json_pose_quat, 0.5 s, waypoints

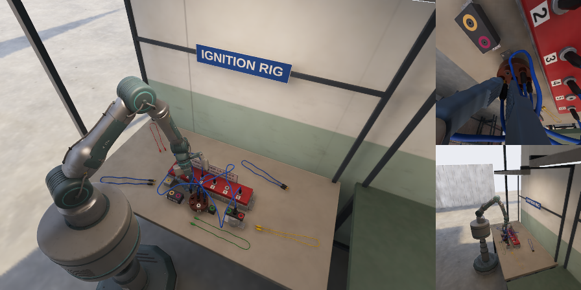R 274 -386 128, -38 -23 -90, 41 -91 6, 12. Base. Camera -422 -559 1179, 70 4 -71, 7 -100 2
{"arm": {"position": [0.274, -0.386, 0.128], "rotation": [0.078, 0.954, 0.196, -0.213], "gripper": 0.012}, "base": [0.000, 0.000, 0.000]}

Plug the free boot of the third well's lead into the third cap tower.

{"arm": {"position": [0.275, -0.389, 0.115], "rotation": [0.075, 0.954, 0.196, -0.212], "gripper": 0.000}}
